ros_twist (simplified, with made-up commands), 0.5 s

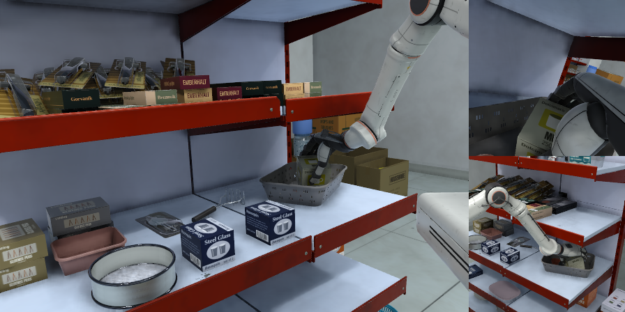R 806 346 85, 29 46 -84, 89 20 42, 101, tips 21 4 177, 30 134 181, 6 119 178, -17 123 172, -39 129 154. Camera -472 402 390, 97 16 -19, 15 -99 -5

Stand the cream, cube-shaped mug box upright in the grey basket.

twist: {linear: {x: 0.000, y: -0.001, z: -0.002}, angular: {x: 0.00, y: 0.00, z: 0.00}}
gripper: {position: 0.105}
thumb: {thumb_x: 0.004, thumb_y: -0.037, thumb_z: -0.002}
index: {index_x: 0.000, index_y: 0.005, index_z: 0.000}
middle: {middle_x: 0.000, middle_y: 0.026, middle_z: 0.003}
ring: {ring_x: 0.000, ring_y: 0.005, ring_z: 0.000}
little: {little_x: -0.001, little_y: 0.005, little_z: -0.002}
